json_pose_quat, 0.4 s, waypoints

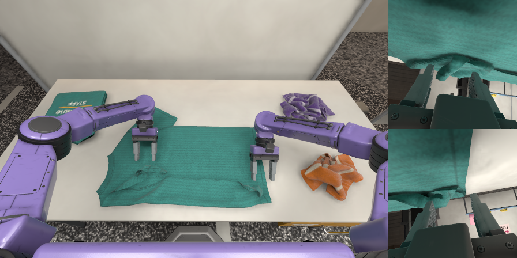R 354 -268 831, -75 1 -66, -2 -100 0, 60. L 435 200 836, -75 1 -66, -2 -100 0, 60. Base. Head 0 54. Camera 124 0 1473, 58 0 -81, 0 -100 0
{"right": {"position": [0.354, -0.268, 0.831], "rotation": [0.003, -0.911, 0.009, 0.413], "gripper": 0.060}, "left": {"position": [0.435, 0.200, 0.836], "rotation": [0.005, -0.911, 0.007, 0.413], "gripper": 0.060}, "base": [0.000, 0.000, 0.000], "head": [-0.001, 0.950]}

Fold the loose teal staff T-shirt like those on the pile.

{"right": {"position": [0.405, -0.288, 0.881], "rotation": [0.000, -0.973, 0.009, 0.231]}, "left": {"position": [0.476, 0.228, 0.891], "rotation": [0.003, -0.973, 0.008, 0.232]}, "head": [-0.003, 0.950]}
